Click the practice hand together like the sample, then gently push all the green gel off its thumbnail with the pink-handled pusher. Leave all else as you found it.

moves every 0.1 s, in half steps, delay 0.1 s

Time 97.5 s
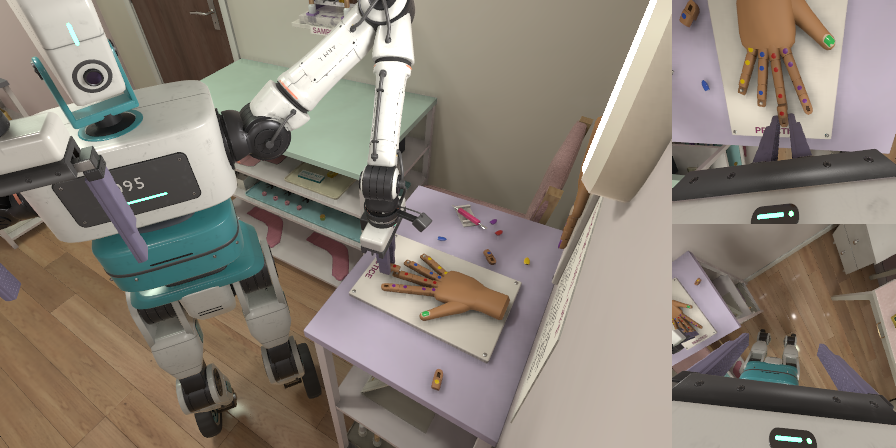C544 R419583323500600500405500467128e348531342 L513678398506599511455512411017e517553438

L500514500
L501510498
L501508498
L500508500
L500506500
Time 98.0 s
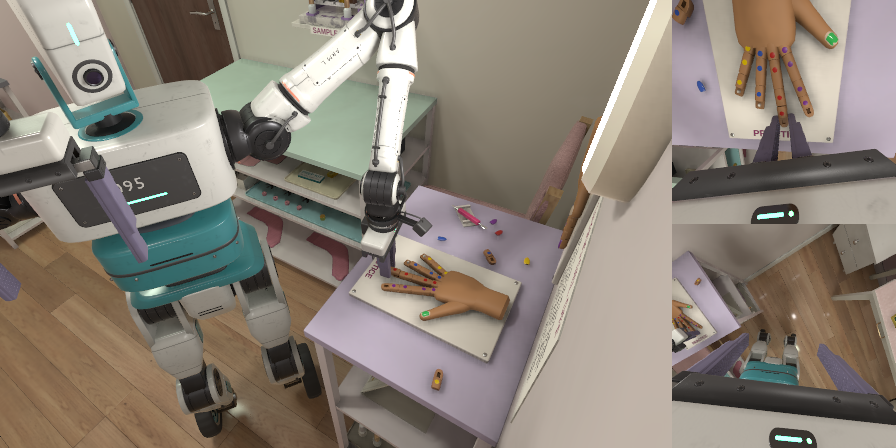C544 R419583323500600500405500467128e348531342 L513681398506599511455512411017e519555437

hold
hold
L500502500500500500510
L500502500500500500504
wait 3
L502500501
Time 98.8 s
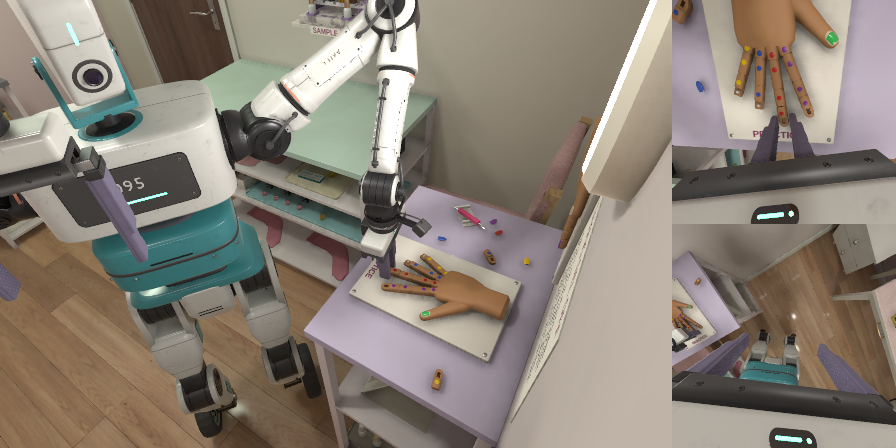C544 R419583323500600500405500467128e348531342 L513681398506599511455512411021e519556437

L500488500
L500470500
L507470498495500503500
L519488490484500510500
L523502488481500510500
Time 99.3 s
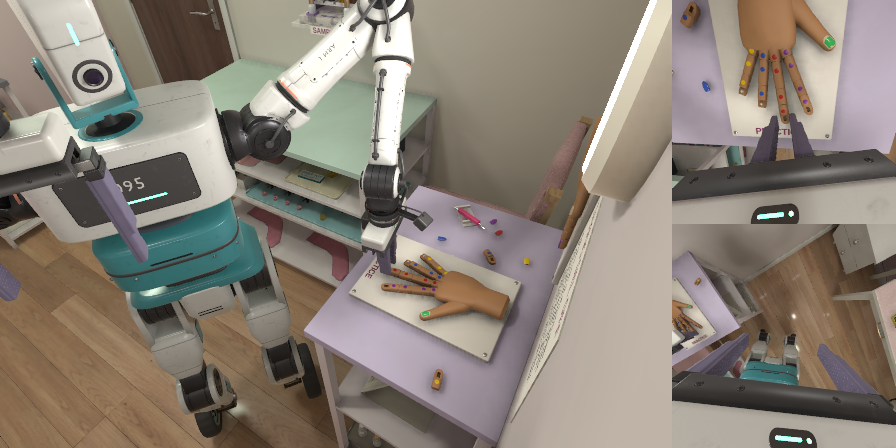C544 R419583323500600500406500467128e348531342 L514677398505599509455510411021e515552440

L515504495488500505500
hold
hold
L500500500501500498479
hold
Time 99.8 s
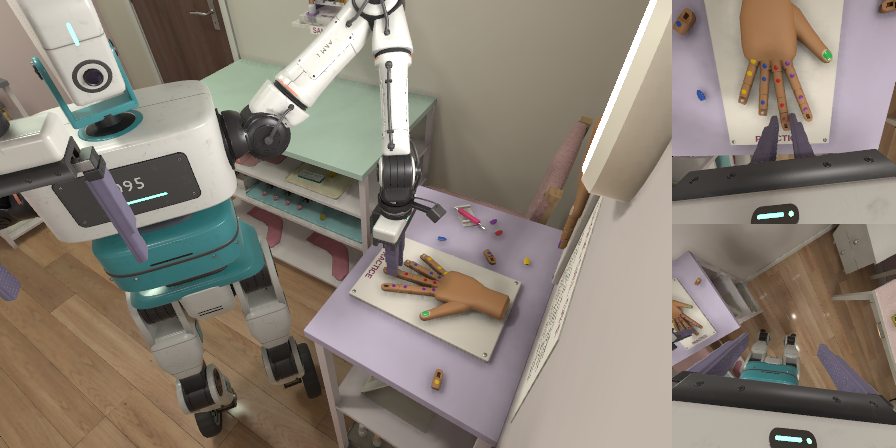C544 R419583323500600500405500467128e348531342 L517677396500600499455500411021e514552444

hold
hold
hold
hold
L500504500
L498514499
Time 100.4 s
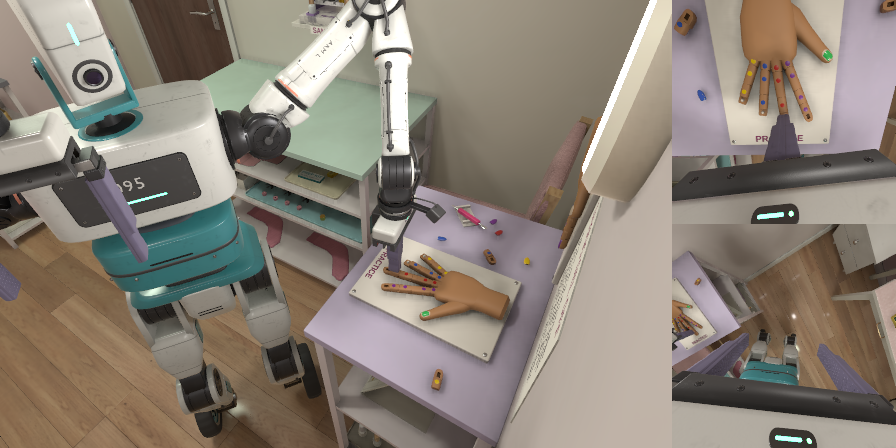C544 R419583323500600500405500467128e348531342 L517677397501600500455500411000e514552444

L500522500
L500524500
L499528502
L499530502500500503500
hold
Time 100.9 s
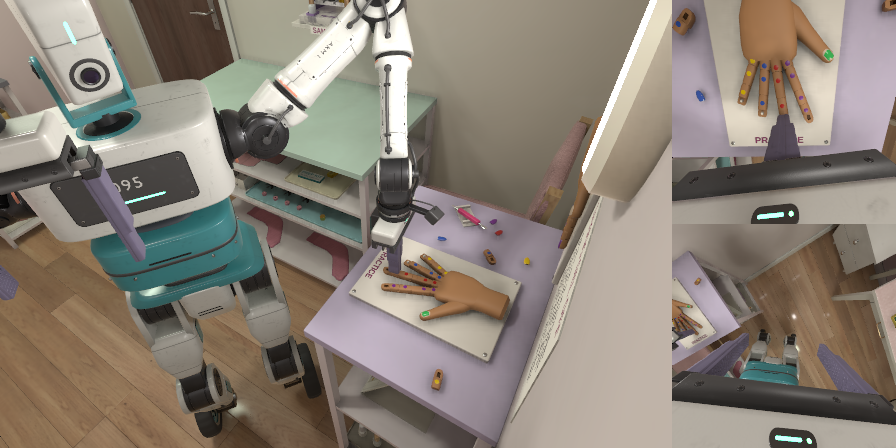C544 R418583323500600500406500467128e348530342 L517679396502600500455501411000e515553443

hold
hold
L499514502
L499498502
L499484502
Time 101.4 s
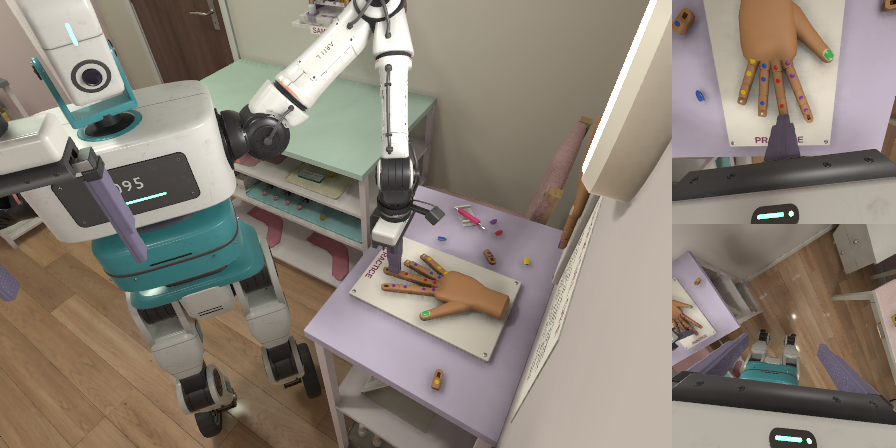C544 R419583323500600500405500467128e348531342 L517679396501600500455500411000e515553444

L504474501500502500527
L527478505500512500500
L559490511500526500500
L588496517500540500500
L605498522500548500500
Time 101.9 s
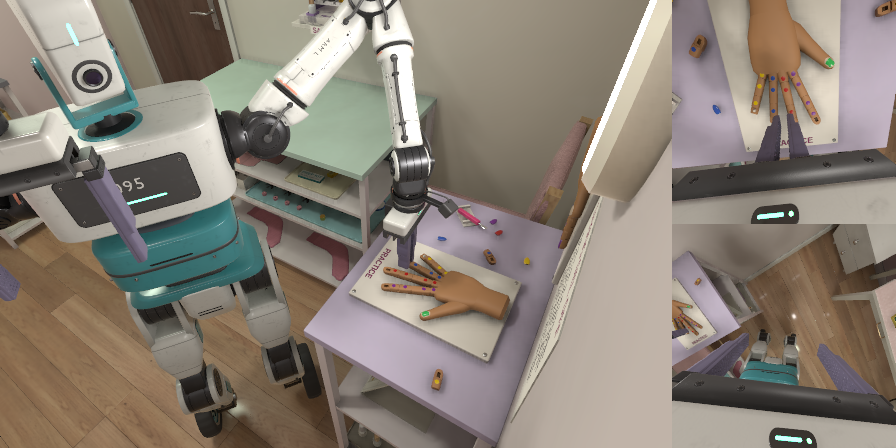C544 R419583323500600500406500467128e348531342 L526674398500600500443500418023e512552448

L614500524500552500500
L614504524501552498500
L614508524501552498500
L611512524501552498500
L598516521501546498500
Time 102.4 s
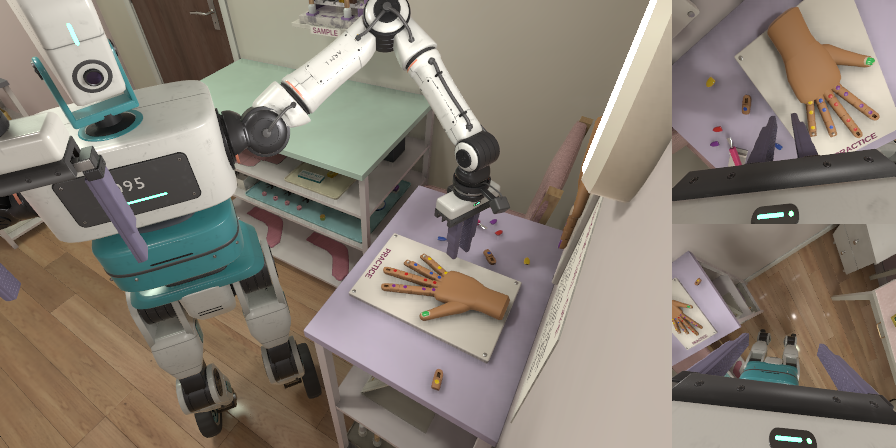C544 R419583323500600500405500467128e348531342 L560676405499600499409499458027e519567454

L581516516501538498500
L556514511500526497500
L534510506501516496500
L516506503503508497500
hold
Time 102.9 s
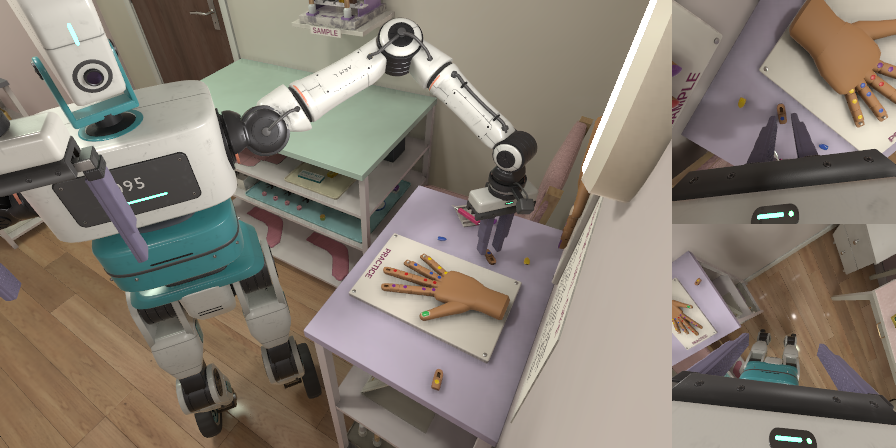C544 R419583323500600500405500467128e348531342 L573679408500600500402500478027e523576452

hold
hold
L500512500498500499500
L501524498
L501522498499500502500
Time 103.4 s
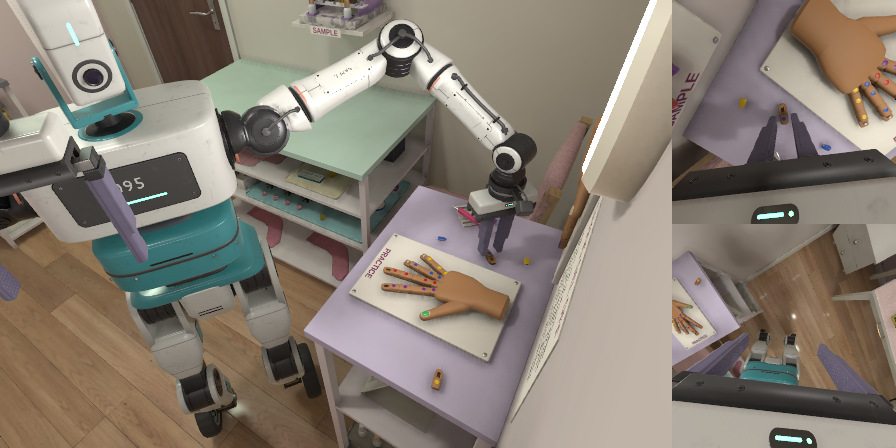C544 R419583323500600500405500467128e348531342 L573681408501600500402501479027e523576452

L500512500499500502473
L500504500
hold
hold
L500498500
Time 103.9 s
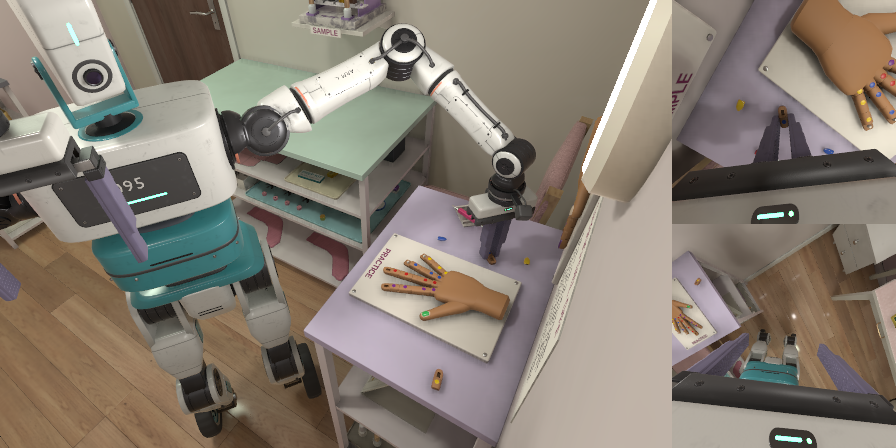C544 R419583323500600500406500467128e348531342 L574683408500600499402500479016e524578451

L500486500
L498472499501504498500
L493458499501524498500
L484446500500550500500
L467434498500576500500
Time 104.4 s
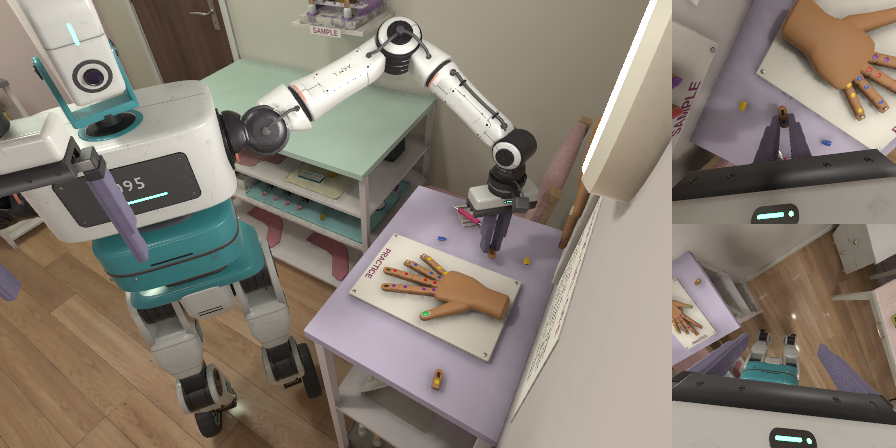C544 R419583323500600500405500467128e348531342 L572676408501600500400501492016e523575453

L449430495500594500500e465456528
L433438495502600501500
L420450495502600501500
L413466494502602501500
L409484493500602503500
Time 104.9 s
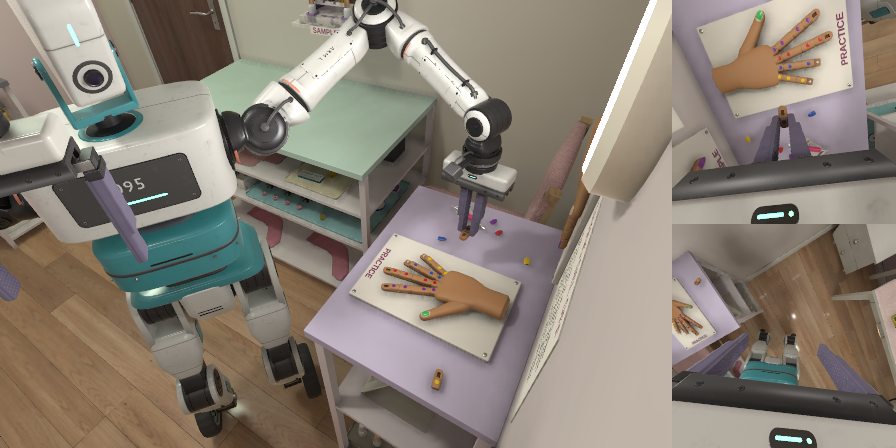C544 R419583323500600500406500467128e348531342 L556659406501600500431501573016e513565461

L407502492500600503500
L410518494502600501500
L416538494500600500500
L427554493500598500500
L447560494499588502500
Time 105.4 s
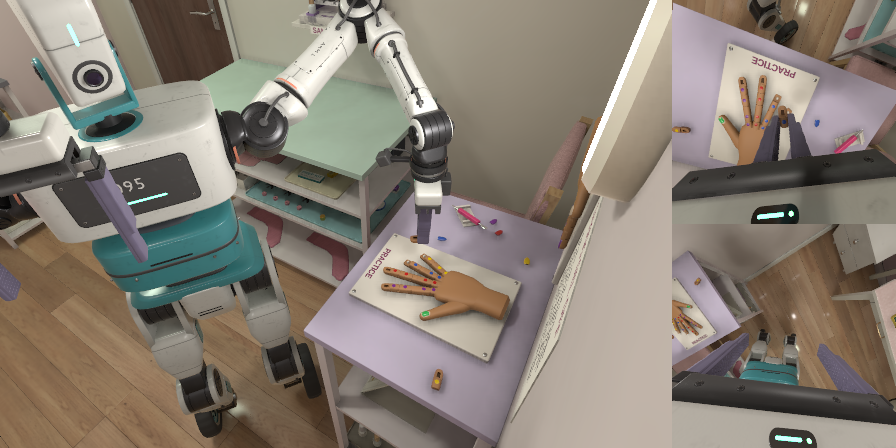C544 R419583323500600500406500467128e348531342 L531664405501600500520500598016e507564468

L467556495500572503500
L483542498502550501500
L493528499500530500500
L497514500500514500500
hold
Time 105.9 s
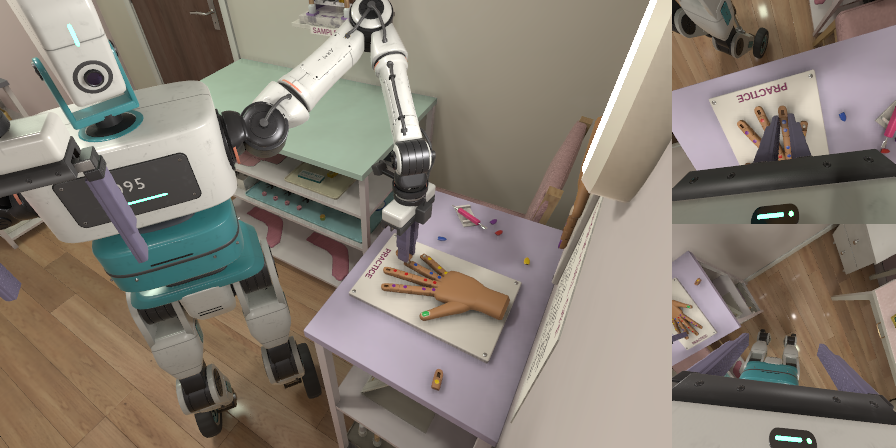C544 R419583323500600500406500467128e348531342 L524676404500600499566500575016e511568466

hold
L500508500500500500500
L500514500
L500514500
L501510498
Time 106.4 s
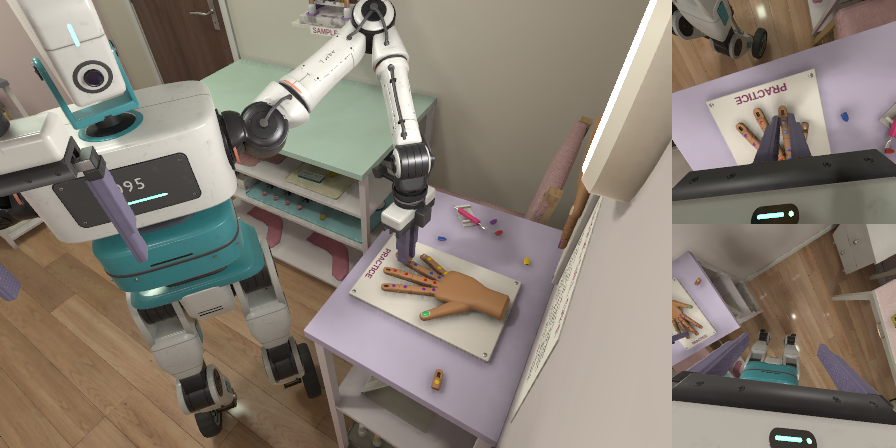C544 R419583323500600500405500467128e348531342 L525678404500600500567500575016e512569466

L501510498
L500508500
L502504501
hold
hold
L500502500500502500510
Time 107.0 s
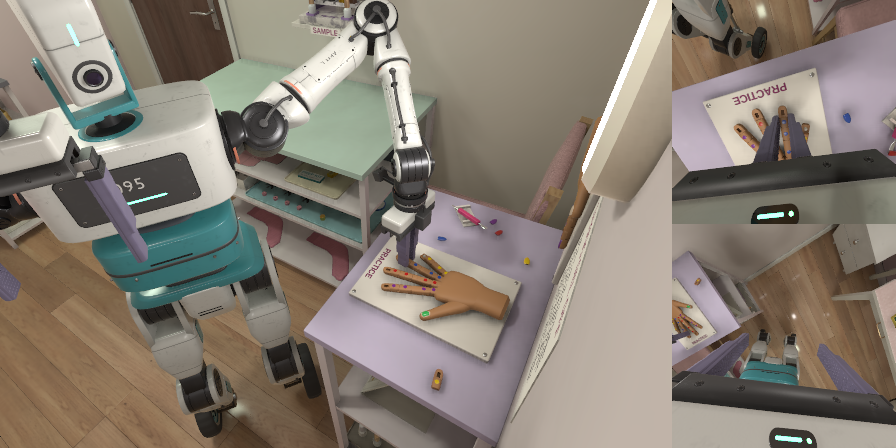C544 R419583323500600500405500467128e348531342 L525680404500600500567500575016e513569465

L500502500500502500504
hold
hold
hold
hold
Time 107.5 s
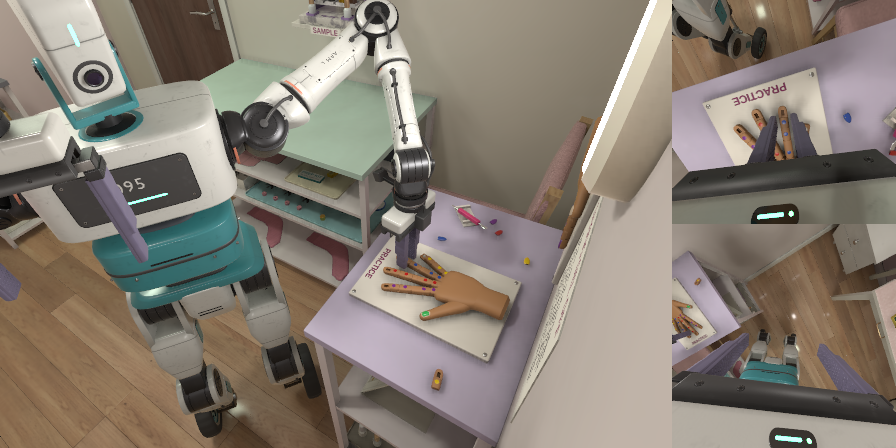C544 R419583323500600500405500467128e348531342 L525680404500600500567500574026e513569465

hold
hold
L500494500
L500482500
L500480500
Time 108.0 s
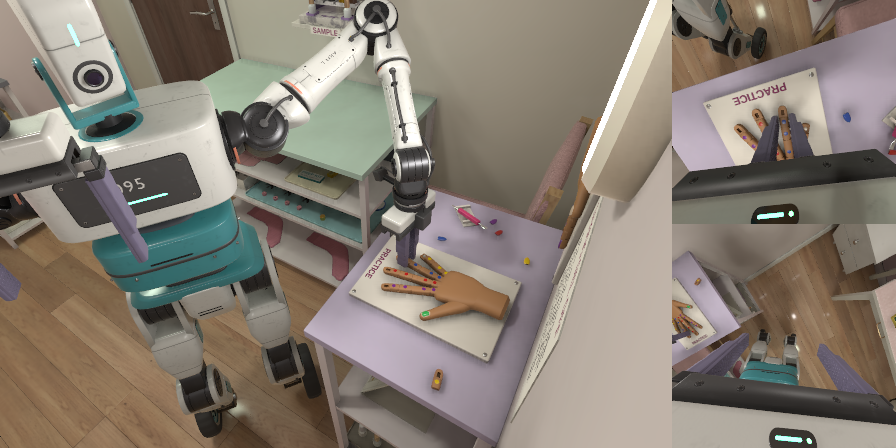C544 R419583323500600500405500467128e348531342 L525679404500600500567500574020e513569465

L500492500500498500500
L501502498
hold
hold
L499500502500500500480
hold
